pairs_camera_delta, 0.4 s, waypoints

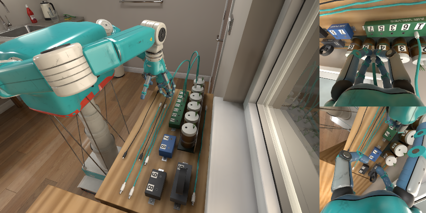R -17 -86 660, 2 71 71, 87 33 -36, 26, tips 0 -20 111, 96 0 108, 0 20 111, -96 0 109. L 51 -62 819, 34 88 34, -27 -26 93, 7, tips 0 12 123, 10 0 122, 0 -9 122, -10 0 122. Base. Camera 672, -4 -75 -66

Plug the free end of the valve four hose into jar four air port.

R: position x=-39 y=+68 z=-53 rotation rx=-6.3 ry=+0.0 rz=-12.2 grip=+1 thumb thumb_x=+0 thumb_y=+0 thumb_z=+0 index index_x=+0 index_y=+0 index_z=+0 middle middle_x=+0 middle_y=+1 middle_z=+0 ring ring_x=+0 ring_y=+0 ring_z=+0 | L: position x=+70 y=-2 z=-2 rotation rx=+10.3 ry=-2.5 rz=-1.8 grip=-7 thumb thumb_x=+0 thumb_y=-21 thumb_z=-14 index index_x=-29 index_y=+1 index_z=-24 middle middle_x=+1 middle_y=+27 middle_z=-19 ring ring_x=+27 ring_y=+1 ring_z=-20 | base forward=+0 left=+0 turn_left=+0.0
